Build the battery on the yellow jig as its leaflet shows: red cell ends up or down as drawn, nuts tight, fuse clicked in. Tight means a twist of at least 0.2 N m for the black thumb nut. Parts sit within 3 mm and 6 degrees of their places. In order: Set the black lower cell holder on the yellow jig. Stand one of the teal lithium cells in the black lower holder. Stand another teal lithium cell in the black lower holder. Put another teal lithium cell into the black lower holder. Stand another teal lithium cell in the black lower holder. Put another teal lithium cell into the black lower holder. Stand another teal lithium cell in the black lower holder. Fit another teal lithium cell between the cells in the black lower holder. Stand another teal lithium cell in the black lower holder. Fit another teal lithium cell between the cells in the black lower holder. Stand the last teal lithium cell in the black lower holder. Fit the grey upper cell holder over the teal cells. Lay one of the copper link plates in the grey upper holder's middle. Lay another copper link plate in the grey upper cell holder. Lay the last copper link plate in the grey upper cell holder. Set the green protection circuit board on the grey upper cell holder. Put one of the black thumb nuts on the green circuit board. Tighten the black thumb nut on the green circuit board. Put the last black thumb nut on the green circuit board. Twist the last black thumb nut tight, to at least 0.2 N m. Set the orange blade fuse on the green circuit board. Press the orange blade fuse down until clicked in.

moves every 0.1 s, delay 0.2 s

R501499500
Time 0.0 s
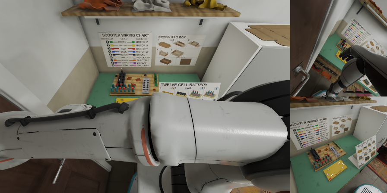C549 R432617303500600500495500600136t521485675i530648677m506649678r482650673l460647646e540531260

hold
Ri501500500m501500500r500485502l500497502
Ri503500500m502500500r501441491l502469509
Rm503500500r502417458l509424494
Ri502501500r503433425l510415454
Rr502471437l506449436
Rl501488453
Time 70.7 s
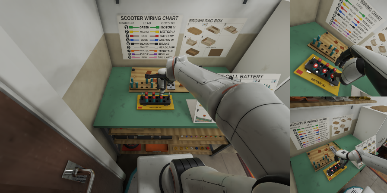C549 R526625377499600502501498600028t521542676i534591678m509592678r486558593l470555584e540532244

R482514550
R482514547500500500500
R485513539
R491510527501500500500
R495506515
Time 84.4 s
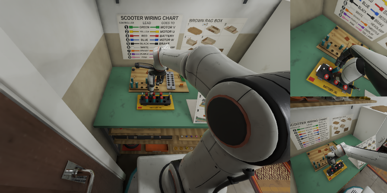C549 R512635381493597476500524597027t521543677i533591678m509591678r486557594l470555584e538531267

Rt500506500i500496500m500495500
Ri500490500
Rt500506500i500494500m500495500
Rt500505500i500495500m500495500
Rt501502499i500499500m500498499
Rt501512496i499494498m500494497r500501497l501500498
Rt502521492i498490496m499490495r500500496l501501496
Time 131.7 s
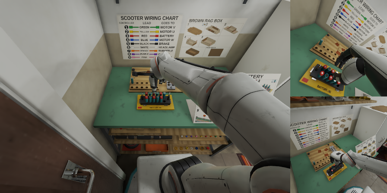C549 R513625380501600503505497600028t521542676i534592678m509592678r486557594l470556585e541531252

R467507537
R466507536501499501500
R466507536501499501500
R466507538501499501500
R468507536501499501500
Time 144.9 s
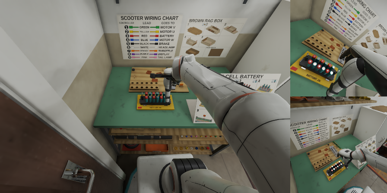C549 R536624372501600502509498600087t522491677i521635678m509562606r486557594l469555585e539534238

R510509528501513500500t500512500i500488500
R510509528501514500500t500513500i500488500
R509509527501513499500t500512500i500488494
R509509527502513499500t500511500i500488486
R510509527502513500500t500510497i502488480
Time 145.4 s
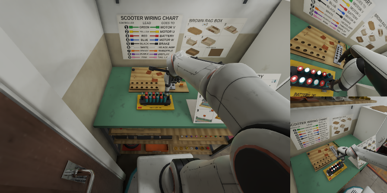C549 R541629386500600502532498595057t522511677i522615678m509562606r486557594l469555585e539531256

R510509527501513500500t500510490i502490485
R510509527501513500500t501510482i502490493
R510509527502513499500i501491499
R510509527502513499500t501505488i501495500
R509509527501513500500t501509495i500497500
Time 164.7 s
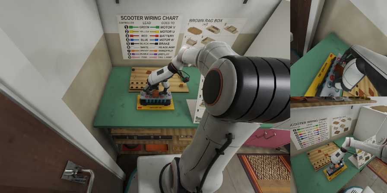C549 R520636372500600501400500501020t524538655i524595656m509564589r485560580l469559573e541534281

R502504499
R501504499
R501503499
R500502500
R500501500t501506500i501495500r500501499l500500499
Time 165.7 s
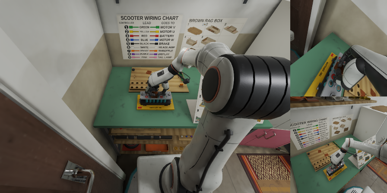C549 R520638372500600501400500499001t525549653i526582655m509562604r486557593l469555584e542534282

Rt499504501i500496501
Rt499504501i500495501
Rt500503500i501496500
R501501499t500503500
Rt500499500i500499499
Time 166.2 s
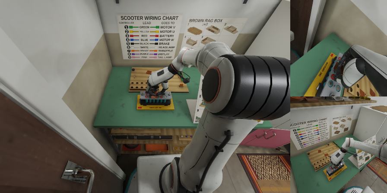C549 R520638372500600501400500499000t524556654i526576657m509562605r486557594l469555585e542534282

Rt500495500i499504500
Rt500485501i498515500
R500500499t499480501i497521500
Rt499481501i498519500
Rt499487501i498513499
Rt500496500i499508500
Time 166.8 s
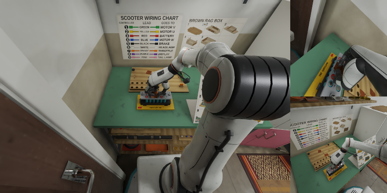C549 R520638372500600501400500499016t524541655i524593656m509562606r486557594l469555585e542534282

R501499500i500501500
Rt500501500i500498501
Rt500501500i500497500
hold
Ri500499500
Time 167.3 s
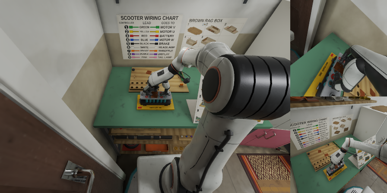C549 R520638372500600501400500499026t524534655i523600656m509562606r486557594l469555585e542534282

hold
hold
hold
hold
hold
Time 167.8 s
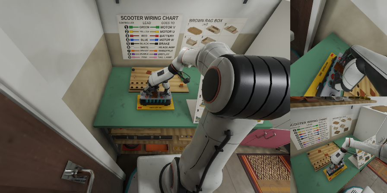C549 R520638372500600501400500499025t524534655i523599656m509562606r486557594l469555585e542534282

hold
R500497499
R500493499
R500490499
R500490499
R501493500
hold
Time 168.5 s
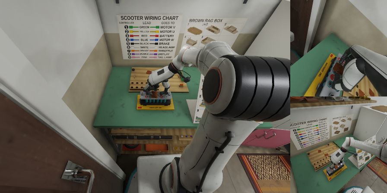C549 R520635372499600501400500499025t524534655i523599656m509562606r486557594l469555585e542534281

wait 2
R500499499
Rt500497500i500502500
R500497499500502500500t499496503i499504503
R500495499501505501500
R500495499501509501500
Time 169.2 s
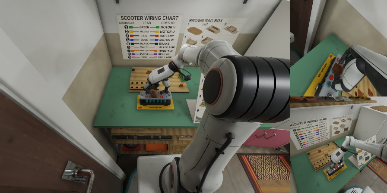C549 R520634372500600501400500500029t523532656i523601657m509562606r486557594l469555585e542533280

R501495499501512501500
R501497499502515501500
R500498499503517501500
R500499498502518501500
R500499498502517501500
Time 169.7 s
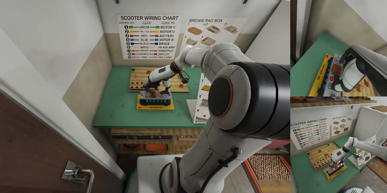C549 R520632372498600503403497524031t523530658i523603659m509562606r486557594l469555585e541532271

R500499499503517501500
R500498499503517502500
R499498499503517502500
R500499499503518501500
R500499499502518501500
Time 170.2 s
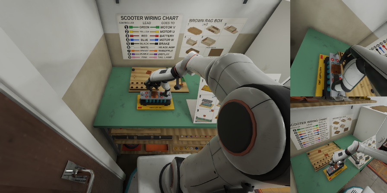C549 R520632372497600507416493554031t523530658i523603659m509562606r486557594l469555585e539531259

R500499499502517501500
R499499499503517501500
R499499499503517501500
R500499499502517500500
R500499499502517500500
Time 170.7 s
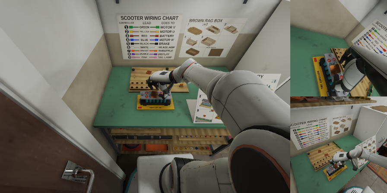C549 R520631372498599512439489578031t523530658i523603659m509562606r486557594l469555585e538532246

R500499499502517501500
R500499499502517501500
R499499499502515500500
R499499499502513500500
R500500500502512500500
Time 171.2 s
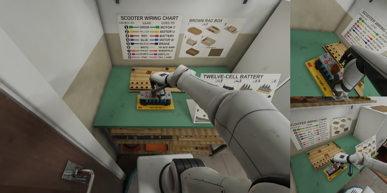C549 R520631372500599515467486593031t523530658i523603659m509562606r486557594l469555585e540534237

R501500499501511500500
R500500499501510500500
R500499500501510500500
R500499500501511501500
R501499500502512501500
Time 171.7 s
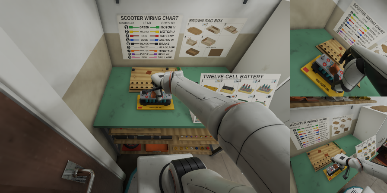C549 R519631372502599517486483598031t523530658i523603659m509562606r486557594l469555585e543535234

R501500500502512501500
R501501500502512501500
R501503500502512502500
R501505501501509502500
R500506501501505500500
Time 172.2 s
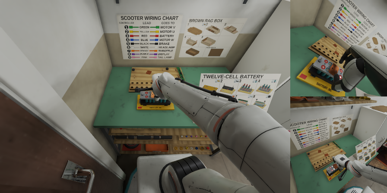C549 R519631372502598520509480598031t523530658i523603659m509562606r486557594l469555585e546535235

R500505500
R500502499500500500500
hold
hold
hold
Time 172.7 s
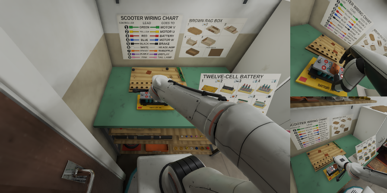C549 R519633372503598520513479597031t523530658i523603659m509562606r486557594l469555585e546535236

hold
R501500500
R501501501
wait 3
Rt500501499
R499501500t500504498i500497499m500500498r500500499l501500499
R498503500500500501500t501502497i501498497m500499500r501500500l501500500
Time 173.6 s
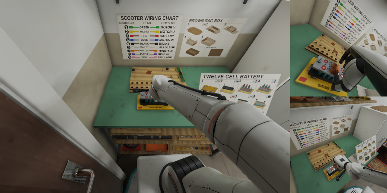C549 R519634373503598520513480597031t523531657i523603659m509562606r486557594l469555585e546534237

R498504500t500503499i500497499m500500499r500500499l500500499
R499504501t501506499i501494499m500500496r500500496l500501497
R499504501t500499499i500501499m500500501r499500500l500500501
R500505501500500501500t500500499i500499498m500500501r500500501l501500501
R500505501t500496500i500504499m500500503r500500502
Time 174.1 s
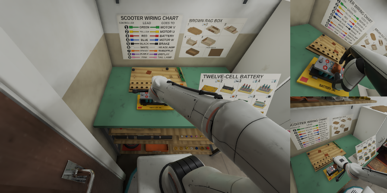C549 R518636373502598520513480597022t523536655i524597657m509562603r486557591l470556583e546534239

R501504501i500502500r500500501
hold
R501500500
hold
hold
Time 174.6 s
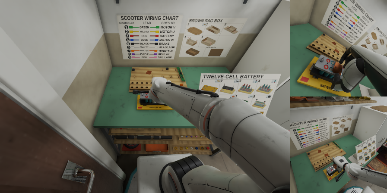C549 R518638373501598520513480597028t523533655i523601656m509562606r486557594l470556584e545534240

hold
Rt501507500i501495500
Ri500495500
Ri500495500
Rt500503499i500497499m500500499
Rt500509496i501491496m500500496r500501496l500500497
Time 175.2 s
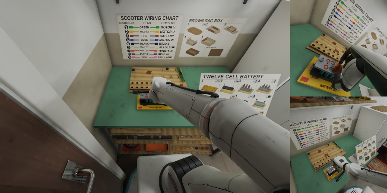C549 R518637373501598520513480597024t524535656i523599657m509562606r486557594l470556584e545534240

Rt501515494i503486494m500499495r500500496
Rt501516494i503485494m500500495r500500496l501501496
R500499500i503484494m500500495r500500496l501501496
R500497500m500500496r500500496
R500495500m500500496r500501496l500501497
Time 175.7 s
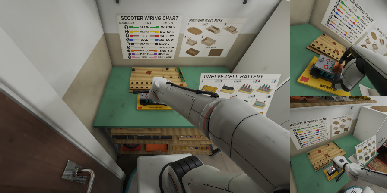C549 R518637373501598520513480597024t524535655i524599657m509562599r486557588l470557579e545534240

R502495501498499500500m500500496r500501496l500501497
R503496501495497500500m500500496r500501496l500501497
R503498502493496500500m500500496r500501496l500501497
R503498503492495500500
R503499503491495500500m500501497r499502498l500501498
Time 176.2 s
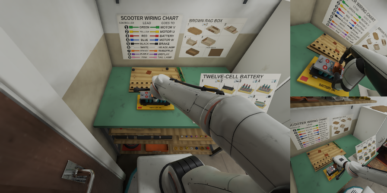C549 R519636374501599514510486598024t524535655i524599657m509562592r486558582l469558574e544533240

R503499502491495500500
R502500502493495500500m500502498r499502499
R502500501496496500500
R501500501498498500500
hold
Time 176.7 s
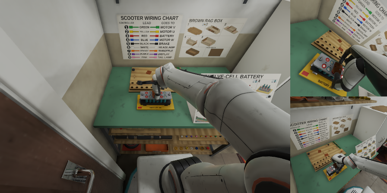C549 R520636374501600501501499600025t524535655i524599657m509564589r485561580l469559572e541532246

hold
R501499499
hold
R501500499500501500500
R501502500500502500500
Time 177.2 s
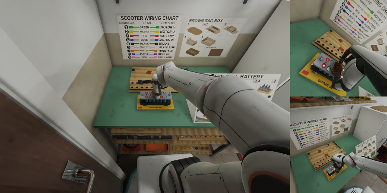C549 R520636374501600500501500600025t524535655i524599657m509564589r485561580l469559572e541532247

R502504499
R502505499500502500500
R502504499
R501503500
hold
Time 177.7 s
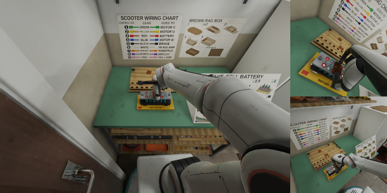C549 R521638374500600500504500600025t524535655i524599657m509564589r485561580l469559572e541532247

hold
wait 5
Rt501508497i501492497
Rt501500500i500499500
Rt500499500i500501500
Rt499498500i500502500
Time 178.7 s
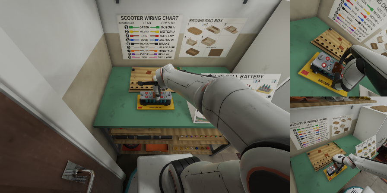C549 R521638374501600500504500600025t524535655i524599657m509564589r485561580l469559572e541532248

Rt499497500i500503501
Rt499496502i499503502m500498507r500498505l500500503
Rm500499508l500499505
Rm500500508l500498504
Rt499500501i499501501m500499506r500500503l500499503
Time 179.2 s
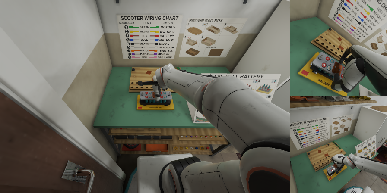C549 R521638374501600500504500600030t523531656i524602658m509563593r485559583l468559574e541532247

Rt499500501m500499504r500500503l501500502
R500496500i499501501l501500502
R500489500r500500503l501500502
R500483505500501500500m500500501r500499502
R499480513500502500500m500500503r500500503l500500502
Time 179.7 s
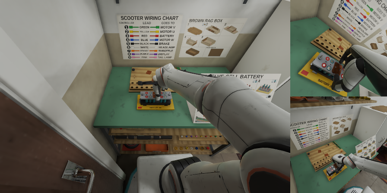C549 R521637374501600500504500600031t522530658i523603659m509562600r486559588l469558579e541532246

R498486526500503500500i500499500m500500504r500500503l500500502
R496498539500504500500r500500503
R496509548500505499500r500499502l501499501
R495513551501506499500m500500501r500499502l501499501
R495513551502506500500l501499501
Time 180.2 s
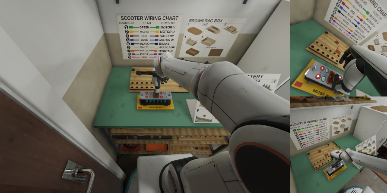C549 R519631387500600499509500600030t522530658i523603659m509562604r486558592l469557582e539531262

R495513552502506500500l501499501
R495513551502506500500l501499501
R495514552503506500500l500499501
R495513552503506500500
R495513552502506500500l500500501
